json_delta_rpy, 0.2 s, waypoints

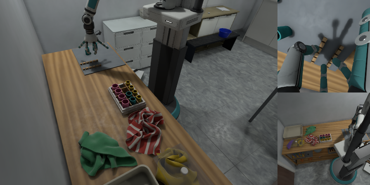R 471 -336 110, 0 1 -100, 68 74 1, 48, tips 0 -32 146, 113 -37 129, 19 26 146, -19 26 146, -113 -37 129. Base. Camera 1054 738 769, -54 -50 -68, -71 70 5

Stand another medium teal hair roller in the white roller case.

{"arm": {"position": {"x": -10.8, "y": -65.4, "z": -0.3}, "rotation": {"roll": -0.6, "pitch": 0.1, "yaw": -3.4}, "grip": 0.31, "thumb": {"thumb_x": 0.0, "thumb_y": 0.8, "thumb_z": -0.2}, "index": {"index_x": -0.1, "index_y": 0.0, "index_z": 0.1}, "middle": {"middle_x": 0.1, "middle_y": -0.3, "middle_z": -0.1}, "ring": {"ring_x": 0.2, "ring_y": -0.5, "ring_z": -0.1}, "little": {"little_x": 0.1, "little_y": -0.1, "little_z": 0.1}}, "base": {"forward": -0.1, "left": 0.1, "turn_left": 0.0}}
